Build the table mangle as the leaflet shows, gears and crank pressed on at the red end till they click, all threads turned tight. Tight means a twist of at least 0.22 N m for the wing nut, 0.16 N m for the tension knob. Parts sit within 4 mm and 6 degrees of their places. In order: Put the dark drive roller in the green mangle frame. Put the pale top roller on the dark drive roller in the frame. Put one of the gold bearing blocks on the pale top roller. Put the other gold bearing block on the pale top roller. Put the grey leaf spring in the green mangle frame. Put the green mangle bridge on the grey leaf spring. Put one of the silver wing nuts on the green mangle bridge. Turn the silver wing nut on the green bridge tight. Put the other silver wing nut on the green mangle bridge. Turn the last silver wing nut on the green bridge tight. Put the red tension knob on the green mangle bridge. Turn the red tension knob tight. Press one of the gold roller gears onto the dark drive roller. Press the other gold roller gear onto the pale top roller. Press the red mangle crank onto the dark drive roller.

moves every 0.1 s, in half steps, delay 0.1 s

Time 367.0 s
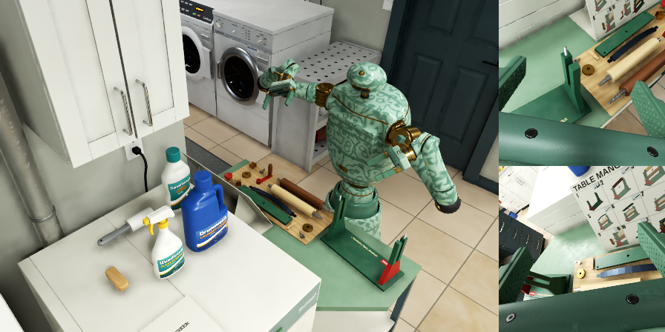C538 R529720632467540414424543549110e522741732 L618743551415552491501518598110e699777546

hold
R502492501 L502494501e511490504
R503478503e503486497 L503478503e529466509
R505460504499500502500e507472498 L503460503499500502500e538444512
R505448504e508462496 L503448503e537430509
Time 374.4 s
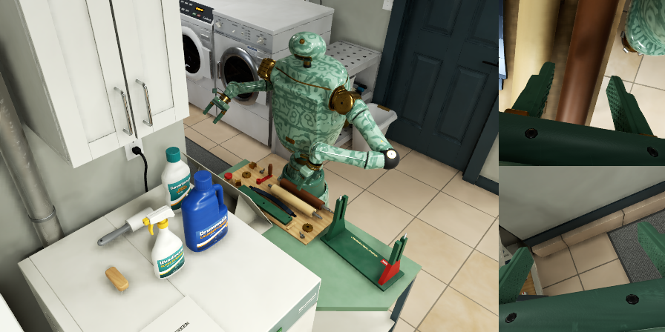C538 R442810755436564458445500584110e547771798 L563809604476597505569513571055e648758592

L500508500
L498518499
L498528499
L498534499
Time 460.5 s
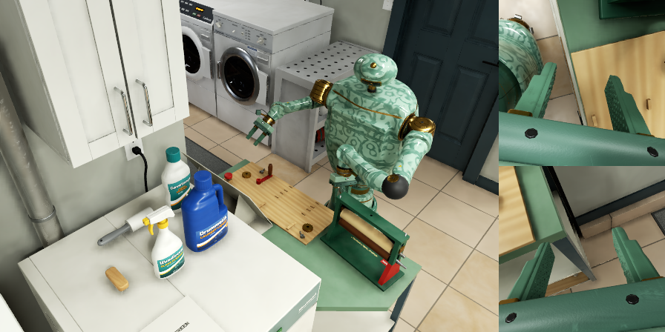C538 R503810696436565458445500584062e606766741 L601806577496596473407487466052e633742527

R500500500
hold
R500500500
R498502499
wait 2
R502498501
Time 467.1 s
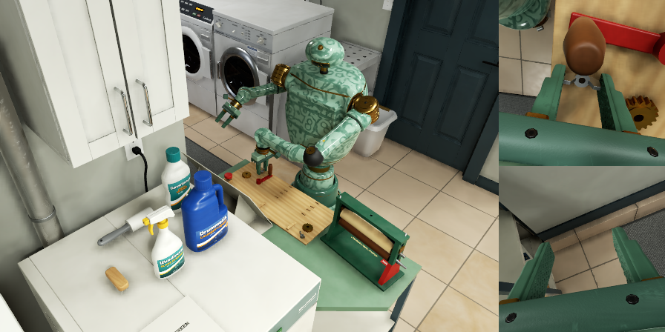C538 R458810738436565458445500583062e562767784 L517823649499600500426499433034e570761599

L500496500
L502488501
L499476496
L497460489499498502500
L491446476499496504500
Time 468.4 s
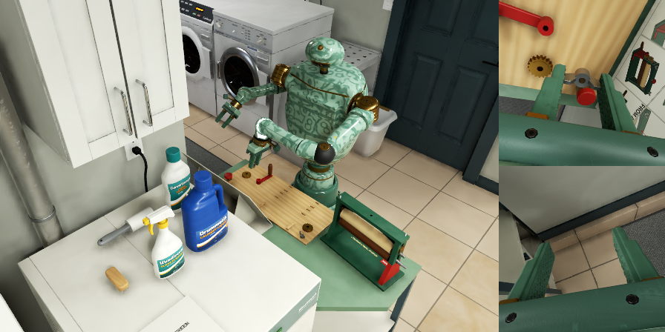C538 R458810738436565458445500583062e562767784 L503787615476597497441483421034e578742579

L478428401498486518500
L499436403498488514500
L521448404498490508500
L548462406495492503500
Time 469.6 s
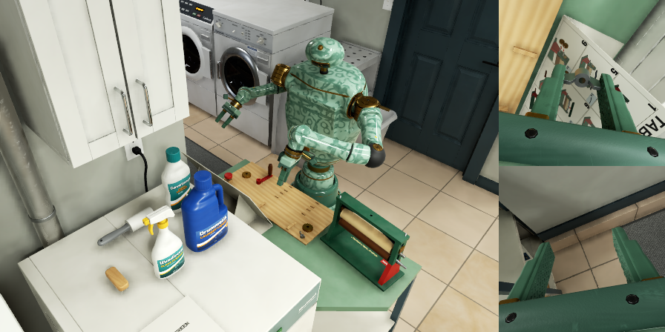C538 R458810738436565458445500583062e562767784 L536766558473595483455472415034e618730559

L599484418500484500500
L601484423505482504500
L605484426509478505500
L606486428509476505500
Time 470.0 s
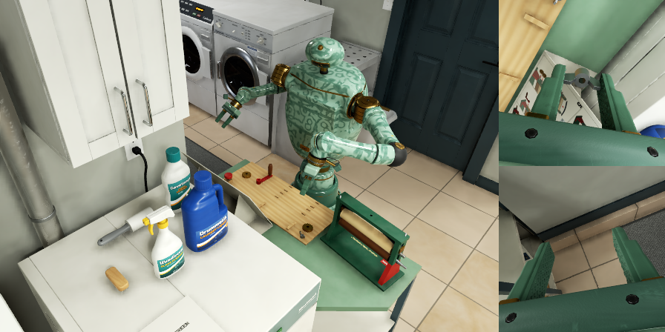C538 R458810738436565458445500583062e562767784 L559762539473595482468474409034e643728559

L606486428509476505500
L604486428510476507500
L604486428510476507500
L606486428511476505500
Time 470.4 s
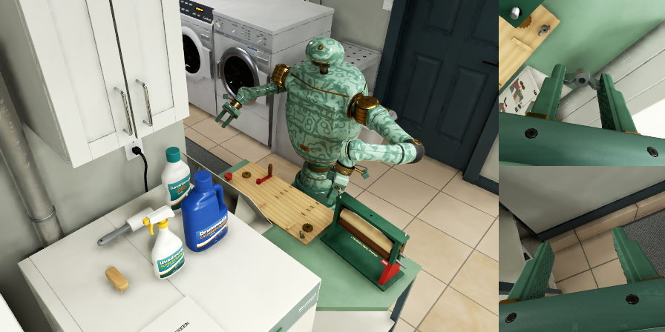C538 R458810738436565458445500583062e562767784 L581760524471595485485480403034e659727564

L606484428511476504500
L607488431511476499500
L611490434511476493500
L614492435512476487500
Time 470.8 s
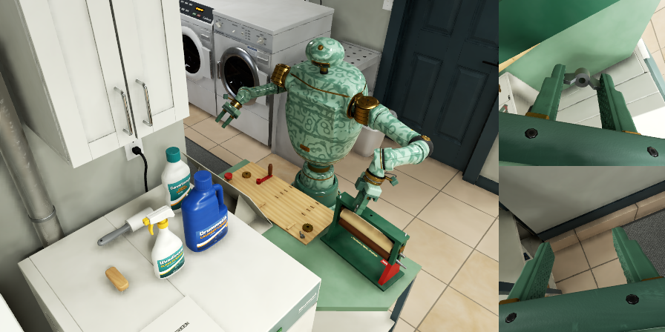C538 R458810738436565458445500583062e562767784 L601757511472595487500487401034e665726567

L616494437515476479500
L615500441514478475500
L609504446513478473500
L594510454510480476500
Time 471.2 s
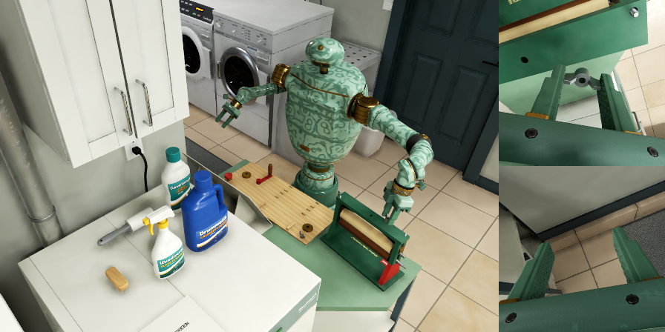C538 R458810738436565458445500583062e562767784 L625757499486599495515497401034e662723565

L569516465507486479500
L544518478505492485500
L523518488
L506512495499498496500
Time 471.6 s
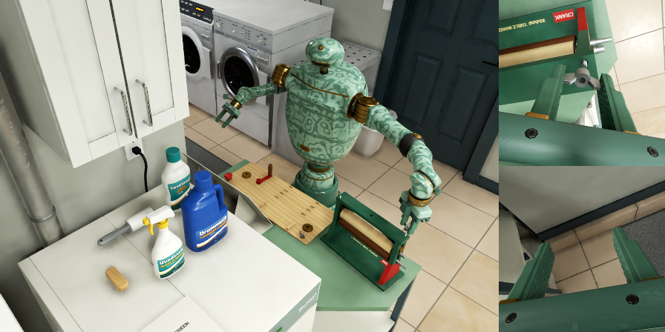C538 R458810738436565458445500583062e562767784 L638761492498600500524500403034e653721562

L501506498
L500500500
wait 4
L499498502
hold
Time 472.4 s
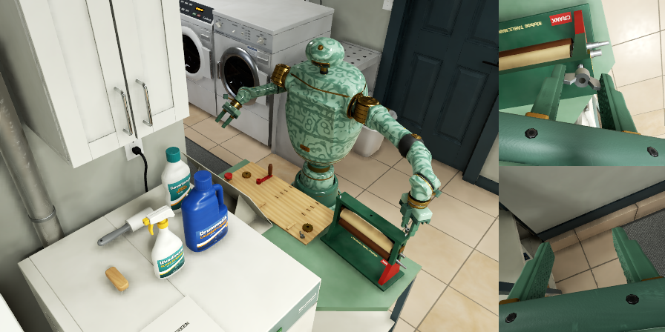C538 R458810738436565458445500583062e562767784 L638762492499600499525499403034e653721562

L499500502
hold
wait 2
L500502500
L499504502
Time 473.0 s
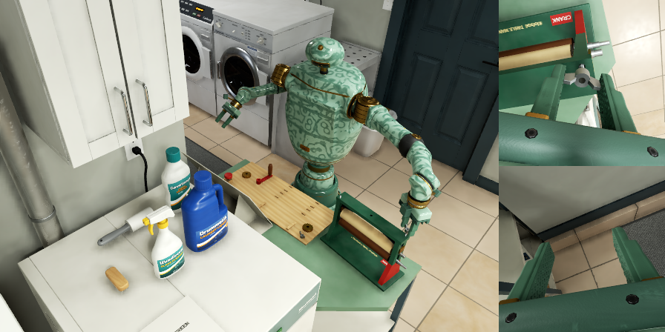C538 R458810738436565458445500583062e562767784 L638762492499600499525499403034e653721562

L499508502501500503500
L500510500
L500510500
L500508500
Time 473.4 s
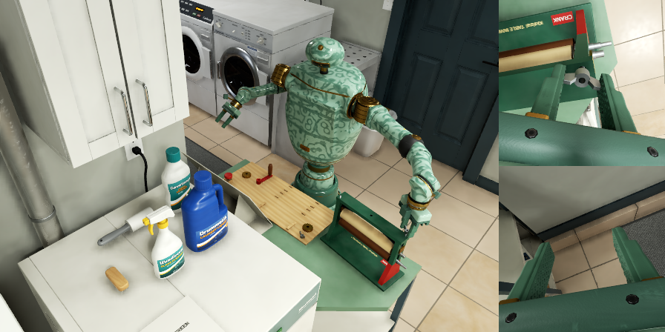C538 R458810738436565458445500583062e562767784 L638764492498600500525500403034e654722562

L500508500
L500508500
L499508502
L500508500
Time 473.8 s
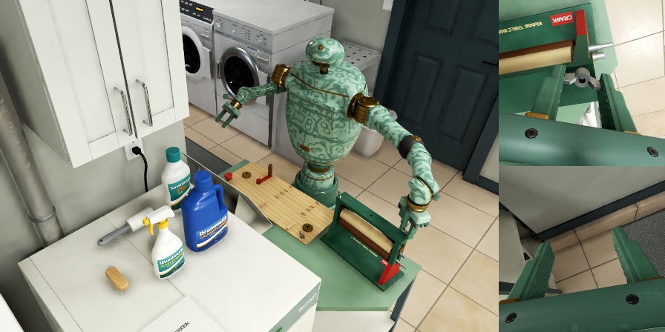C538 R458810738436565458445500583062e562767784 L638765492498600500525500403034e654723562

L500500500
hold
hold
hold
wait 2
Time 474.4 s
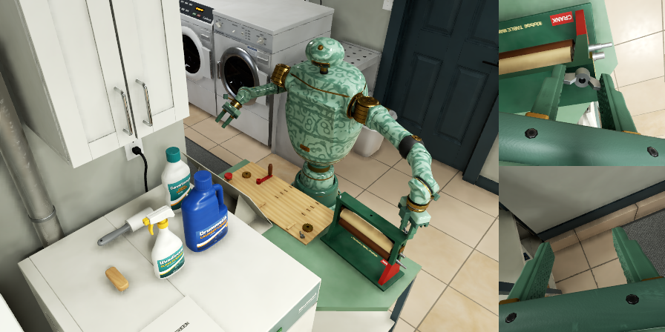C538 R458810738436565458445500583062e562767784 L638765492498600500525500403034e654723562

L499500502500508500500
L499500502500542500500
L499500502500582500500
L499500502498602499500
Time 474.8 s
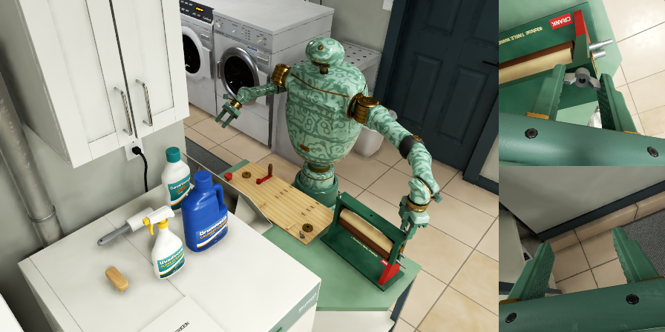C538 R458810738436565458445500583062e562767784 L638765492498600500496500400034e654722562

L500500500498602499500
L500500500500586500500
L500500500500564500511
L500500500500534500500
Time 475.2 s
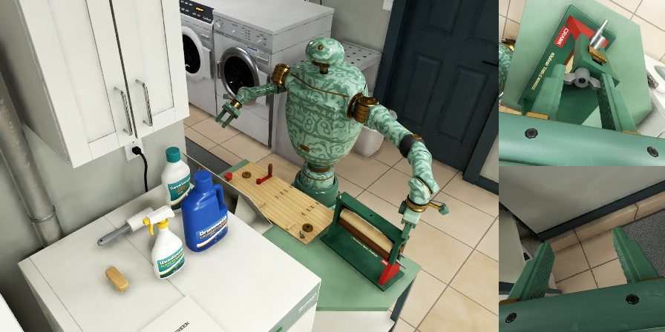C538 R458810738436565458445500583062e562767784 L638765492499600500439499421039e654722562

hold
L500498500
hold
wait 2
L490490514
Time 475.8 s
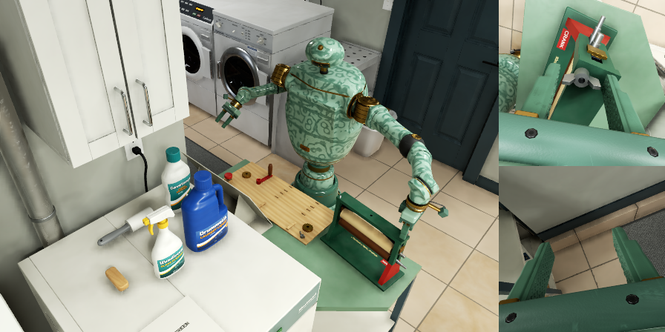C538 R458810738436565458445500583062e562767784 L638765492499600500435499424045e654722562

L484482531
L497486549
L518494556
L542500540
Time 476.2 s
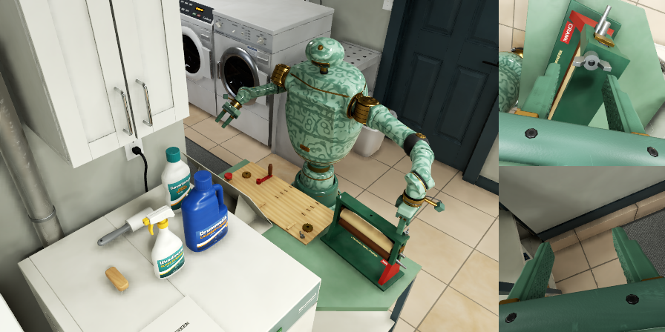C538 R458810738436565458445500583062e562767784 L637763499499600500435499424045e665722567

L554500515
L552502482
L540500458
L517500447500500500500
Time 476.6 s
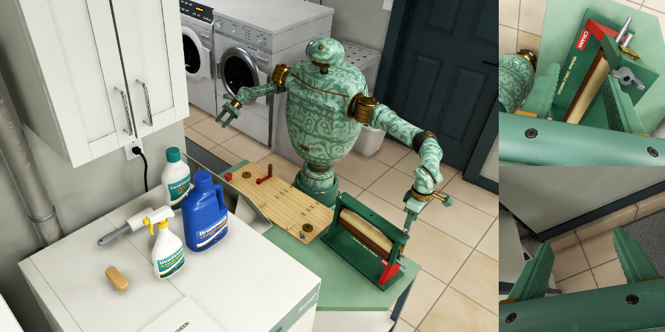C538 R458810739436565458445500584062e562767784 L646763500498600500435499424045e666722567

L488500452
L460500473
L444500497
L448498526
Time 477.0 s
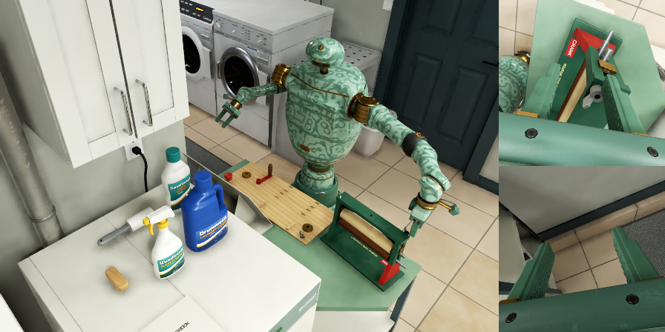C538 R458810738436565458445500583062e562767784 L643763493498600501435499424045e656721563

L464498548
L495498555
L526500546
L548502519
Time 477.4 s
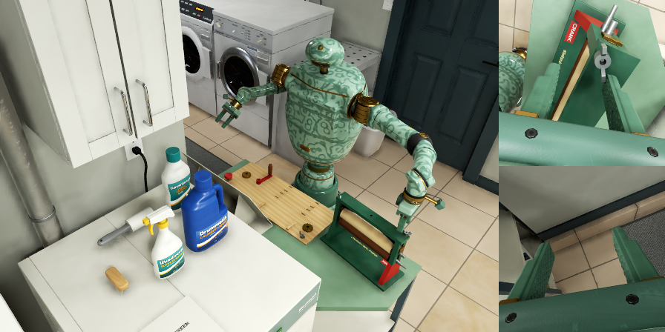C538 R458810738436565458445500583062e562767784 L638763501499600499435499424046e667723568

L557502492
L547500464
L525500447
L490500451
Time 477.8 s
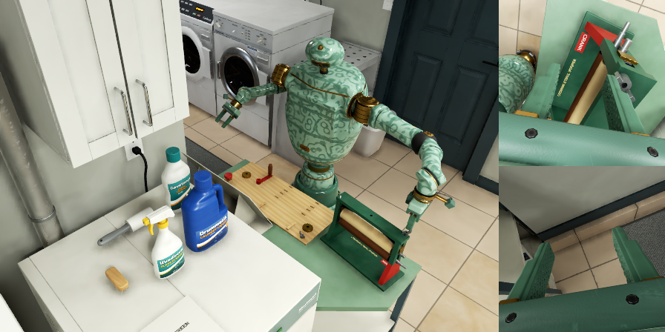C538 R458810739436565458445500583062e562767784 L648763498498600500435499424045e663722566

L463500465
L448498492
L444498518
L462498543
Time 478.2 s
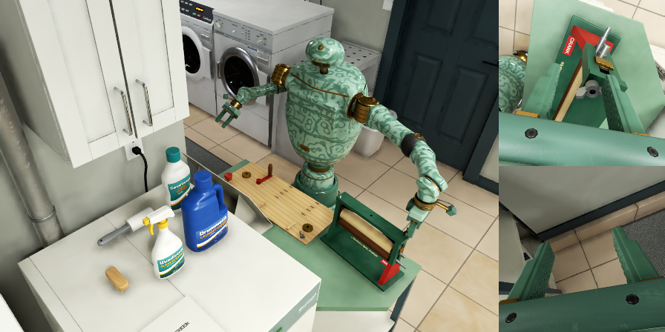C538 R458810738436565458445500583062e562767784 L641764493499600500435499424045e657722563

L485498556
L521500548
L544500528
L556502496
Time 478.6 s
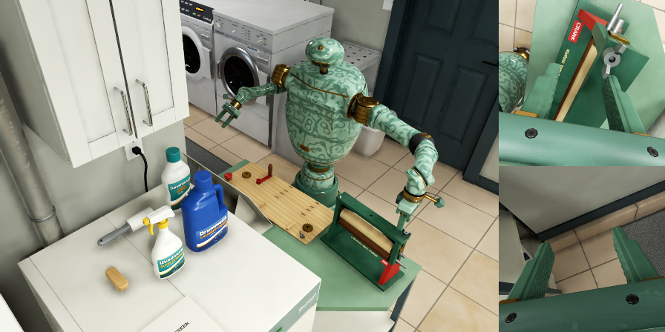C538 R458810738436565458445500583062e562767784 L639763502499600499435499424046e667723568

L551502470
L528500450
L502500446
L468500461
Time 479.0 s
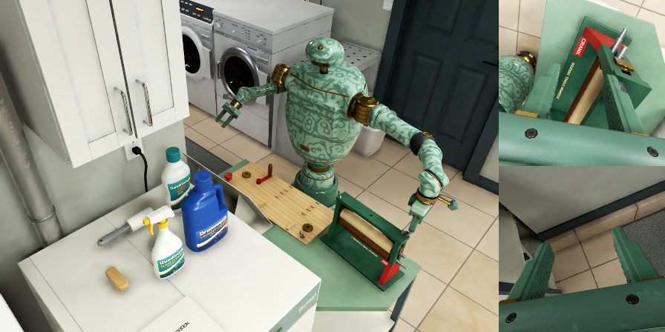C538 R458810738436565458445500583062e562767784 L648764496498600500435499424045e660722565

L449498482
L446498513
L455500538
L482500553
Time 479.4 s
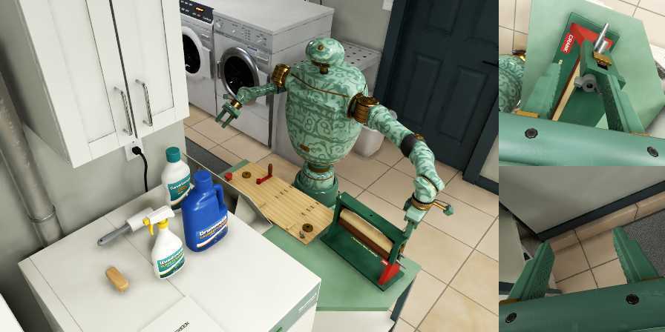C538 R458810738436565458445500583062e562767784 L639764495499600500435499424045e659723564

L511498552
L538500533
L554500508
L551500476
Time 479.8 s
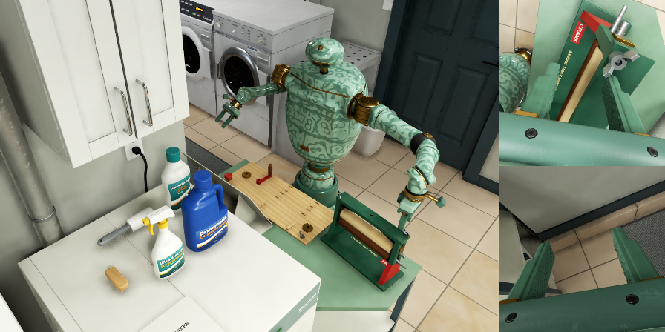C538 R458810738436565458445500584062e562767784 L641764502499600499434499424046e668724568

L537500455
L508502448
L478500456
L454498479
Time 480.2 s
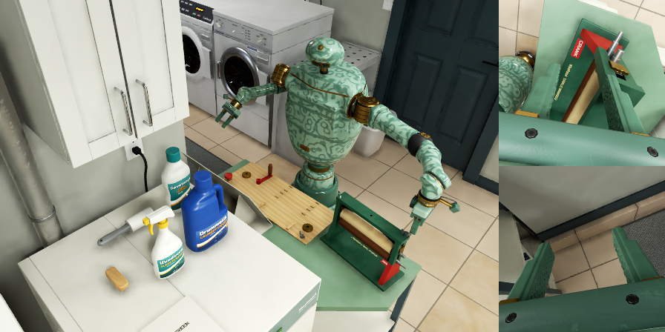C538 R458810738436565458445500583062e562767784 L648764495498600500435499424045e662722565

L444498504
L458500529
L478500545
L495498536
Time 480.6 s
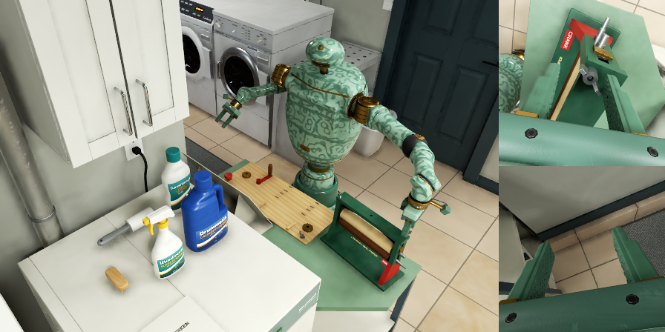C538 R458810738436565458445500583062e562767784 L638764496499600500435499424046e662723565

hold
hold
hold
L502500482
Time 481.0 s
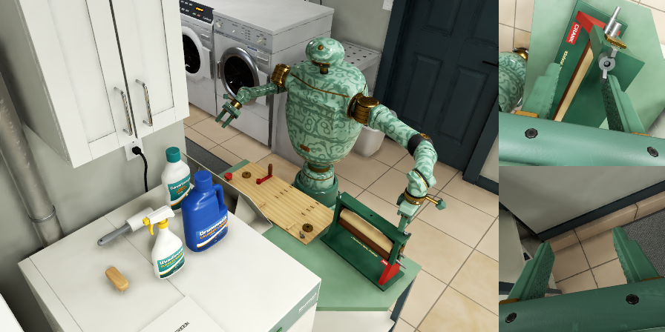C538 R458810738436565458445500583062e562767784 L638764499498600500435499424045e664724566

L503500463
L499500462
L498498474
L498498487498502499500
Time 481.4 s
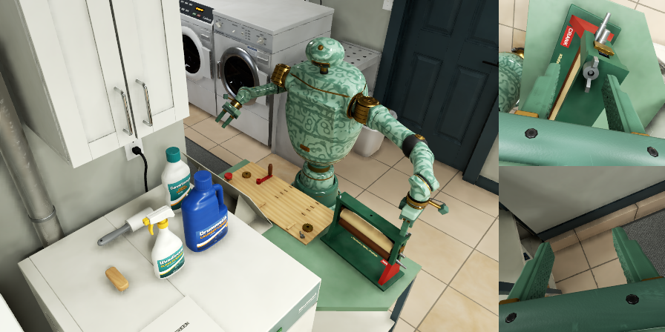C538 R458810738436565458445500583062e562767784 L638764494498600501435499424045e656722563

hold
hold
hold
hold
L502498501500500500460
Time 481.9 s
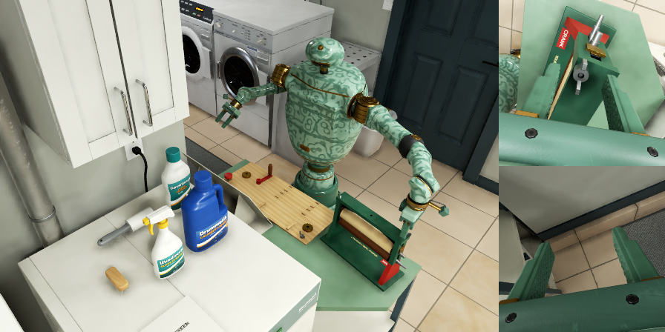C538 R458810738436565458445500583062e562767784 L638764492498600500434499425045e654722562

L502498501500500500460
L500500500500500500469
hold
hold
